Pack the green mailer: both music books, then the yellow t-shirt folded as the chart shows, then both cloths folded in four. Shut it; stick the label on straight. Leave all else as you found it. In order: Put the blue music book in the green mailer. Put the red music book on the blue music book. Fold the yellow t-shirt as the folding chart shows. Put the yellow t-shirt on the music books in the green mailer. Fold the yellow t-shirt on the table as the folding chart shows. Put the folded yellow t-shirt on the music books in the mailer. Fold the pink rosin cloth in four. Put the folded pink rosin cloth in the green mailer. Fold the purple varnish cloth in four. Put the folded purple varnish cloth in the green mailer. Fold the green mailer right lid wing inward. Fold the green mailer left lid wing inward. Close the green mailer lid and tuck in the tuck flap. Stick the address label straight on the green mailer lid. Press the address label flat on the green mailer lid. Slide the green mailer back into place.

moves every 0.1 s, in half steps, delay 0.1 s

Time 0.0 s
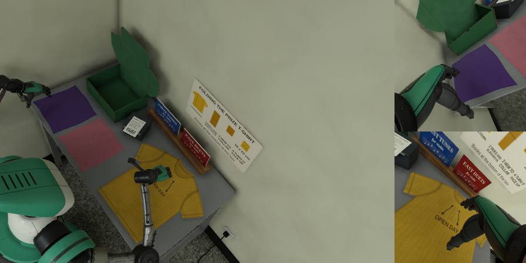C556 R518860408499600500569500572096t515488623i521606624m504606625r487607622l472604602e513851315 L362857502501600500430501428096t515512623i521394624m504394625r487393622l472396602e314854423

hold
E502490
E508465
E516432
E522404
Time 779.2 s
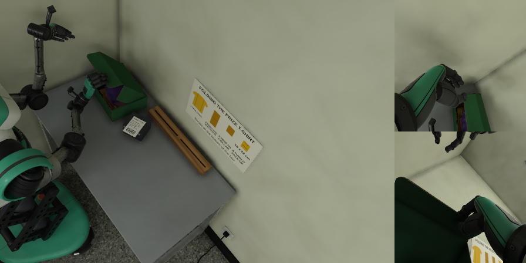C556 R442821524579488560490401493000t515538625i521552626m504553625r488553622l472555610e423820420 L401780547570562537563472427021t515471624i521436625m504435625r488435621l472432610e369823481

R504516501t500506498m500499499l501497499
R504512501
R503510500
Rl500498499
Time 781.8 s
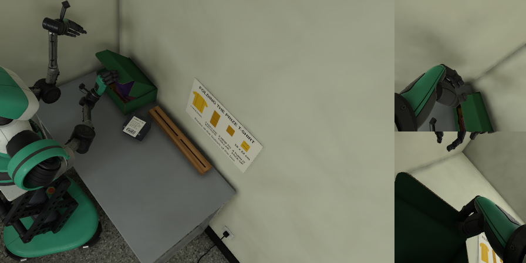C556 R454824535579488560490401493000t515539624i521553626m504554626r488553622l472557610e432821432 L413780558569562537563472427021t515471624i521436625m504435625r488435621l472432610e381823492

R500502500500498500500
R500508500500492500500m500499499
R501512499500490500500
R503516500500492500500
R504518504500494500500
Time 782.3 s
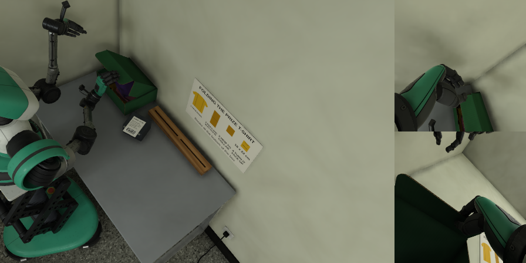C556 R453825534576488563490401492000t515539624i521553626m504554625r488553622l472556610e435822430 L412780558569562537563472427021t515471624i521436625m504435625r488435621l472432610e381822492

R507518507
R509516508
R511516508
hold
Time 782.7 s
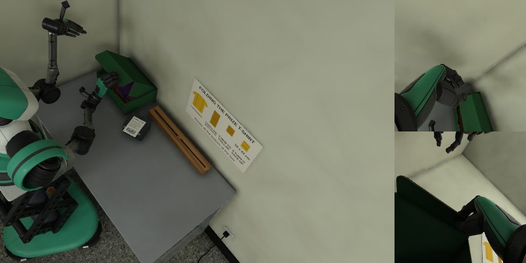C556 R454828535575487565490401492000t515540624i521554626m504554625r488554622l473555609e431822431 L412780557569562537563472427021t515471624i521436625m504435625r488435621l472432610e381823492

hold
hold
hold
hold
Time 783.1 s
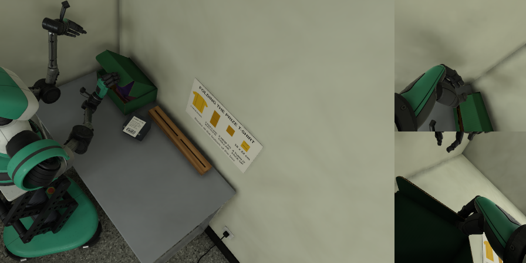C556 R454829535575487565490401492000t515540624i521554626m504555625r488553622l473555609e430822431 L412780557569562537563472427021t515471624i521436625m504435625r488435621l472432610e381823492

R506508506497500503500t501502500i500497499m500499500r500499499
R507512504t500501500i500499500m500499500r500499500
R506516503496500504500t500499500i500501500m500501500r500501500l500501500
R504518501496500504500t500500499i500499500m500500499r500499500l500501500
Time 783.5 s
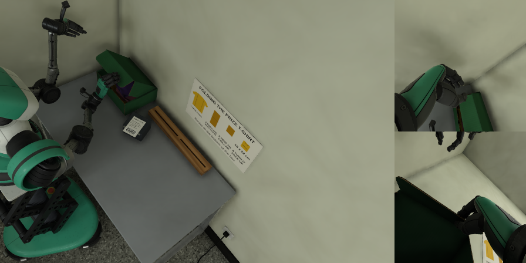C556 R454830535575489565491401493001t515539624i521556627m504556626r487555622l473555609e430822431 L412780557569562537563472427021t515471624i521436625m504435625r488435621l472432610e381823492

R504522501494500506500t500499499i500499499m500500499r500500499
R504522501494500506500t500501500m500499500r500499500l500499500
R506520500493500507500t500495500i500506500m500504500r500505500l500505500
R506520500493500507500t500496501i500506499m500503500
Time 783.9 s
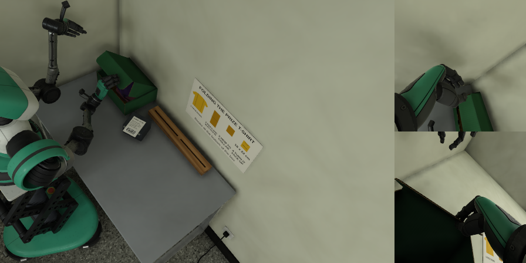C556 R454834535575494565495400496004t515538624i521557627m504557625r487555622l473556609e431823430 L412780558569562537563472427021t515471624i521436625m504435625r488435621l472432610e381822492

R507522501492502509500t500490500i500512497m500509499r500508499l500506500
R509522503492502511500t500498500i499507496m500502499r501503499l500502500
R509522503489502514500t500495500i499511496m500506500r501507499l500506500
R509522503488500516500t500495500i499508498m500504500r501507500l500507500
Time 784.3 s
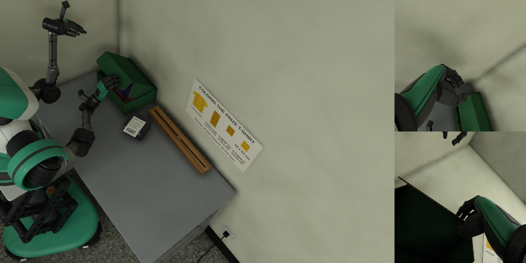C556 R454838535576504565503400503024t515531624i521571624m504569625r488566621l473564609e433825428 L412780558569562537563472427021t515471624i521436625m504435625r488435621l472432610e381822492

R510522504486500514500t500492501i500504501m500507500r500510499l500508500
R511522505485500516500t500493500i500499502m500505499r500507500l500507500
R511522505486500517500t500495500i501498502m500503499r499504500l500506500
R511520505488500516500t500495500i500500501m500502500r500502501l500506500
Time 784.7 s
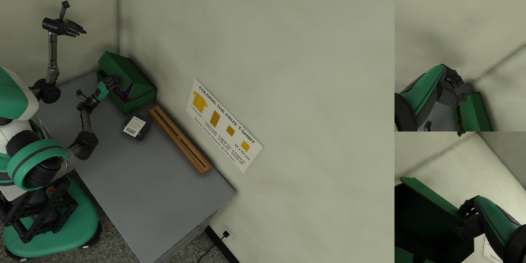C556 R454842535575516564512401511038t515523624i521575625m504577625r488574621l473572609e436826426 L412780558569562537563472427021t515471624i521436625m504435625r488435621l472432610e381822492

R510516504489500511500m500501500
R507512504492500509500r500501500
Ri500495499m500498500
hold
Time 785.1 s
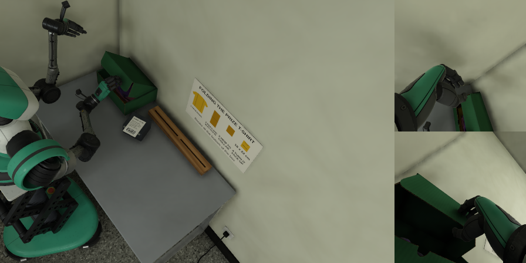C556 R455844536574523564517403515043t515520624i521578626m504579625r488575621l473576609e438827425 L412780558569562537563472427021t515471624i521436625m504435625r488435621l472432610e381822492

Ri501493499m500497500
Rm500497500
Ri500493499m500497500
Ri500494499m500497500
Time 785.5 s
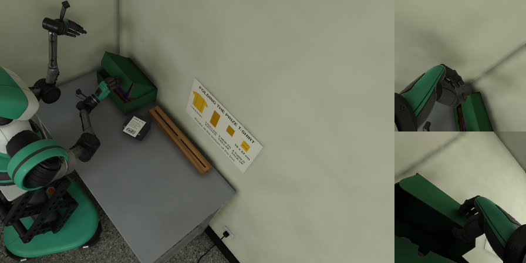C556 R455844536574523564517403515041t515520624i521575625m504576625r488575621l473576609e438827425 L412780558569562537563472427021t515471624i521436625m504435625r488435621l472432610e381822492

Ri500494499m500497500
Rt500499500l500501500
R506506503497502503500i500496500
R504508501494502506500t500498500i500498500m501499501r500501500l500502500
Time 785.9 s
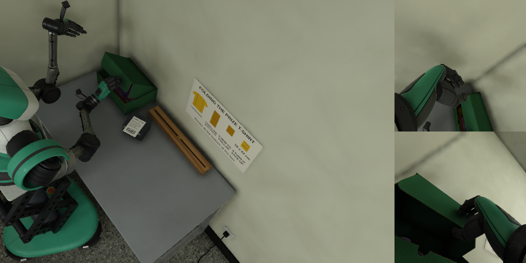C556 R455844536574524563518403516040t514519624i521573625m504575625r488575621l473577609e438827425 L412780558569562537563472427021t515471624i521436625m504435625r488435621l472432610e381822492

R503510500492500509500m501500501
R501512499490500510500i500498500r500501500
R499514499490500510500i500501500m500499500
R499514499489500511500t501499500i500504500m500499499r500501500
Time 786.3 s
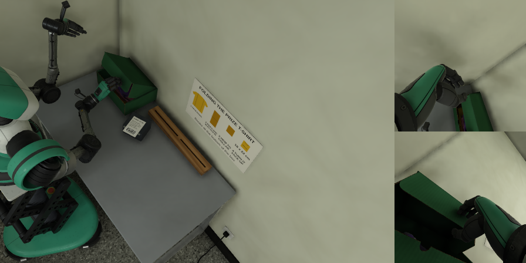C556 R454846535572532562524405521042t514518624i521573625m504577626r488576621l473578609e439828423 L412780558569562537563472427021t515471624i521436625m504435625r488435621l472432610e381822492

R499514499489500511500
R499516499490500513500i500503500r500501500l499501500
R499518499489502514500i500501500
R500518497487502513500t500499500r500501500l500501500
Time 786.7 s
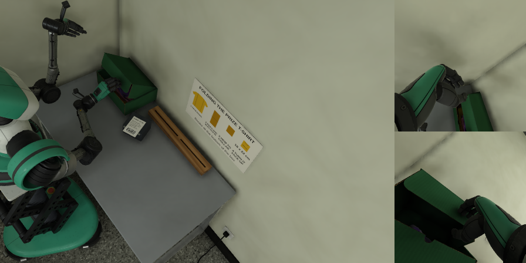C556 R453849535569541559531409527045t515517624i521579625m505576625r488577621l472579609e440829422 L412780558569562537563472427021t515471624i521436625m504435625r488435621l472432610e381822492

R499520496487500513500m499501500e510500496
R499522496489500514500i500498500e511496497
R499522496489500514500e510496498
R499524496487502513500i500497501e507498498
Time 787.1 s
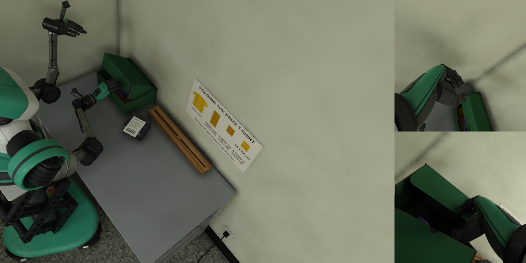C556 R451854533564553556540415534046t515517624i521578625m504577625r488577621l473579609e442829421 L413780558569562537563472427021t515471624i521436625m504435625r488435621l472432610e381822492

R499524496489502511500e503500500
R499524496490500510500
R496522496492500509500i500501500
R496522496493500507500
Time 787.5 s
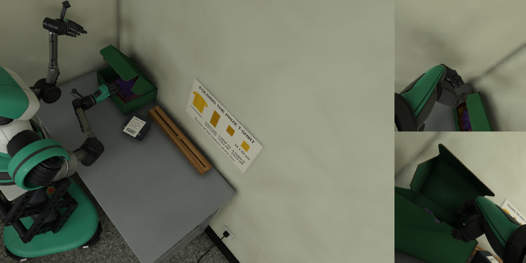C556 R451858532561560552545420539045t515517624i521576626m504577625r488577621l473579609e442829420 L413780558569562537563472428021t515471624i521436625m504435625r488435621l472432610e381822492

R493522496494500509500
R494522494496500507500
R496520496494500506500
R496518496496500504500
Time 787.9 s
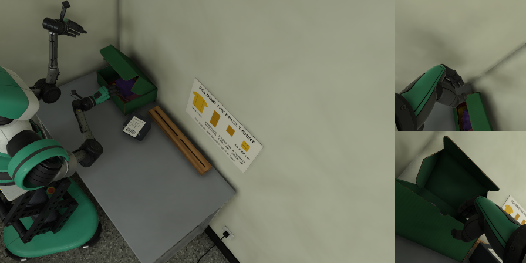C556 R450863531558564549549424542046t515517624i521577626m504577625r488577621l473579609e441830420 L413780558569562537563472428021t515471624i521436625m504435625r488435621l472432610e381823492

R497514497496500504500
R497512497
R499506499499500501500
hold
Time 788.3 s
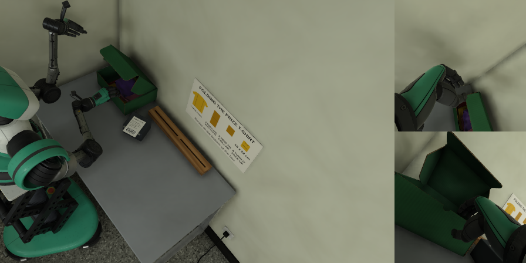C556 R449866531557567548550425544046t515517624i521577626m504577625r488577621l473579609e440831419 L413780558569562537563472428021t515471624i521436625m504435625r488435621l472432610e381823492

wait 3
R501500499
hold
R500500500
hold
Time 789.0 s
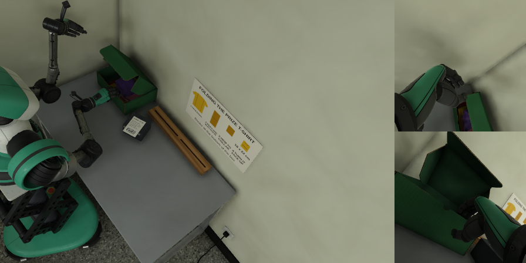C556 R449866531557567548550426544046t515517624i521577626m504577625r488577621l473579609e440831419 L413780558569562537563472428021t515471624i521436625m504435625r488435621l472432610e381823492

hold
R500486489499500501500t500499500i500501499m500501500r500501500l500501500e521492495
R497472477497500503500t500498500i500502499m500502500r500502500l500502500e538486490
R497458466496500504500i500502500e545488479
R495448462496500507500t500497500i500502500m500502500r500502500l500502500e542494474
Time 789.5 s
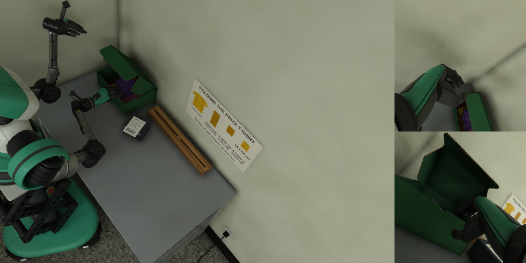C556 R449861527556568547551427545048t515515624i521579625m504579625r488579621l473581609e446829417 L413780558569562537563472427021t515471624i521436625m504435625r488435621l472432610e381822492

R497440463494502509500t500498500e538494475
R497436472493502507500t500498500i500501500r500502500l500502500
R500428486493500507500m500501500
R500422497492500509500t500499500i500501500
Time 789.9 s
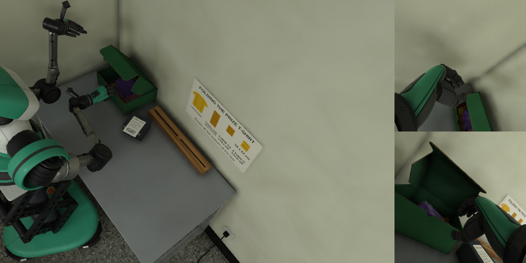C556 R448848521552573544555432548052t515513624i521580625m504580625r488581621l473583609e453828413 L413780558569562537563472427021t515471624i521436625m504435625r488435621l472432610e381822492

R503414503492500509500e516472515
R503406506492500509500t500499500i500501500m500501500r500501500l500501500e514466522
R506406506492502509500e510466524
R506414506492502511500e506468525
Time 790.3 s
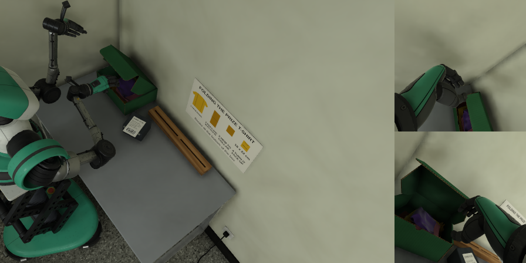C556 R449830522547579539560439552054t515512624i521581625m504581625r487582621l473584609e456821417 L413780558569562537563472427021t515471624i521436625m504435625r488435621l472432610e381823492

R509428511493500510500e500468525
R513442521493500507500e496468527
R522450541494500506500e491462536
R528456558494500506500e492448543
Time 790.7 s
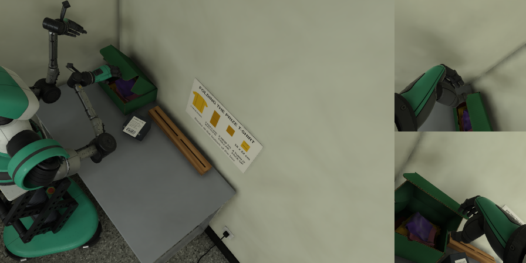C556 R451817526542584535563445555054t515512624i521581625m504581625r487582621l473584609e455814423 L413780558569562537563472427021t515471624i521436625m504435625r488435621l472432610e381822492

R535460567496500507500e496428544
R538464570497500506500e494418544
R538472562e491428536
R533484549499500501500e489446523
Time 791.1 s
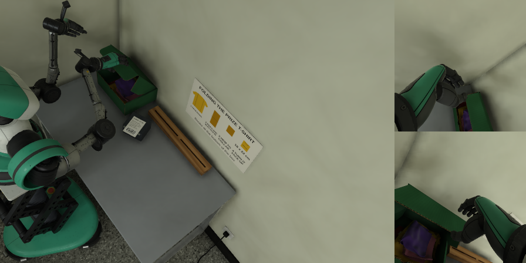C556 R458810540539586532565450557054t515512624i521581625m504581625r487582621l473584609e453799432 L413780558569562537563472428021t515471624i521436625m504435625r488435621l472432610e381822492

R529498533e495460514
R527510524e499472507
R523518517503500500500e500484503
R516518512e500490500
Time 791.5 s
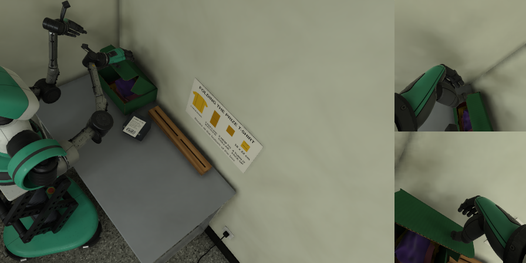C556 R464812546538587531566450557054t515512624i521581625m504581625r487582621l473584609e452793434 L413780558569562537563472428021t515471624i521436625m504435625r488435621l472432610e381822492

R507512504
hold
hold
hold
